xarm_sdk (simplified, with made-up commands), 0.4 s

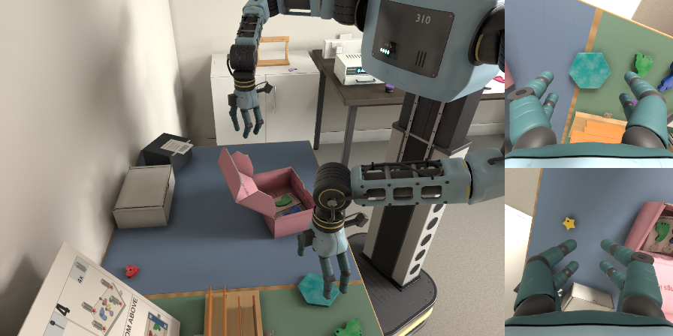R 405 -282 151, 0 0 -100, 0 100 0, 32, tips 19 -24 131, 19 24 131, -19 24 131, -19 -24 131. L 513 200 76, 0 0 -100, 20 98 0, 98, tips 18 57 132, 19 -57 131, -19 -57 131, -19 57 131. Base. Camera 878 539 690, -41 -69 -59, -85 53 -2
right.set_servo_cartesian([405.5, -281.6, 151.2, -179.9, 0.0, -179.9])
right.set_gripper_position(242)
right.move_thumb(18.6, -24.2, 131.2)
right.move_index(18.6, 23.9, 131.0)
right.move_middle(-18.6, 24.4, 131.4)
right.move_ring(-18.6, -24.1, 130.9)
left.set_servo_cartesian([513.4, 200.4, 75.8, 179.8, 0.1, 168.5])
left.set_gripper_position(746)
left.move_thumb(18.1, 57.5, 131.6)
left.move_index(18.6, -56.8, 131.2)
left.move_middle(-18.6, -56.8, 131.3)
left.move_ring(-18.6, 57.0, 131.3)
base.move(0.0, 0.0, 0.0)

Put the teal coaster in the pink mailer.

right.set_servo_cartesian([405.7, -281.8, 151.0, -179.9, 0.0, -179.9])
right.set_gripper_position(244)
right.move_thumb(18.9, -23.6, 131.1)
right.move_index(18.6, 23.4, 130.7)
right.move_middle(-18.6, 24.3, 131.4)
right.move_ring(-18.6, -23.6, 130.5)
left.set_servo_cartesian([515.3, 200.7, 42.5, 179.7, 0.1, 168.5])
left.set_gripper_position(687)
left.move_thumb(18.1, 54.5, 131.6)
left.move_index(18.6, -51.8, 131.2)
left.move_middle(-18.6, -52.8, 131.3)
left.move_ring(-18.6, 53.0, 131.3)
base.move(0.1, 0.2, 0.0)
